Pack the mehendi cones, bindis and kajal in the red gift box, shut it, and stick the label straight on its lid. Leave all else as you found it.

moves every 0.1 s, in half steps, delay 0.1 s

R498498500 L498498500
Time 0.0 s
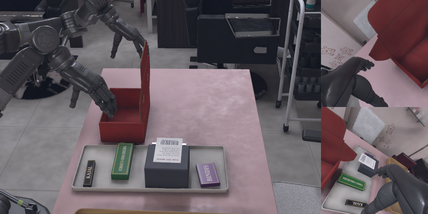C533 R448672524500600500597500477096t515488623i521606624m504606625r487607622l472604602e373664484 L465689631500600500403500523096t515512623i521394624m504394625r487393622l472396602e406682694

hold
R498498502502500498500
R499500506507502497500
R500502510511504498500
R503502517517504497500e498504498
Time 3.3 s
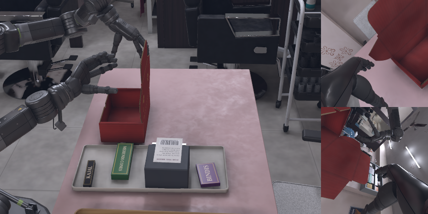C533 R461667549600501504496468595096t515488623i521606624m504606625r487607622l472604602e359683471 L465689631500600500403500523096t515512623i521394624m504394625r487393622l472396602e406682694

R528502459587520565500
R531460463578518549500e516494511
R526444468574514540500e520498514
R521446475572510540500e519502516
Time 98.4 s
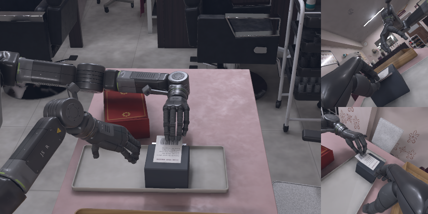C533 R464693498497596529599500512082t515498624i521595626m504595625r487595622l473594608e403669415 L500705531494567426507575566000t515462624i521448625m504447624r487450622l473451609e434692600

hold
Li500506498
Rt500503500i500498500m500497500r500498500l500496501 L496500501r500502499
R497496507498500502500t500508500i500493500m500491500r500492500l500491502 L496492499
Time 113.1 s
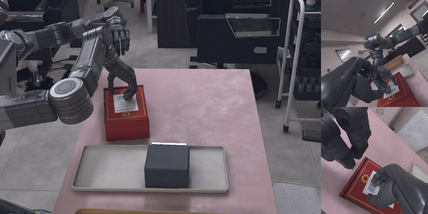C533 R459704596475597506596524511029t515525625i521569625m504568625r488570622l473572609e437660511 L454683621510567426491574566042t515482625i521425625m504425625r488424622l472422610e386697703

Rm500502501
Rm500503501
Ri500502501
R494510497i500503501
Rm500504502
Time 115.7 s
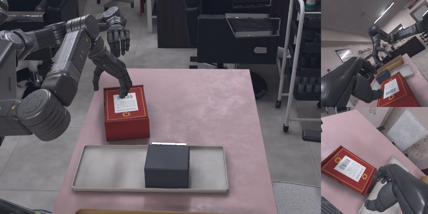C533 R455681563475597506596524511060t515509625i521584625m504585625r487585622l473587609e426652483 L454683621510567426491574566042t515482625i521425625m504425625r488424622l472422610e386697703

hold
hold
hold
hold
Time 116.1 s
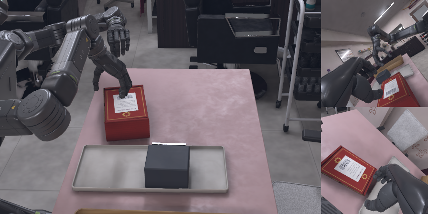C533 R455681563475597506596524511060t515509625i521584625m504585625r487585622l473587609e426652483 L454683621510567426491574566042t515482625i521425625m504425625r488424622l472422610e386697703

done
